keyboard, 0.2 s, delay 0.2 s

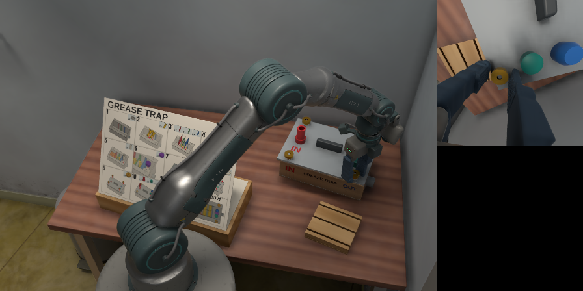R 349 1061 900, 0 100 0, 86 0 52, 35. Base. Camera 1197, -4 72 69, 100 6 0

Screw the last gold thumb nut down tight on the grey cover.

> a6 w2 q24
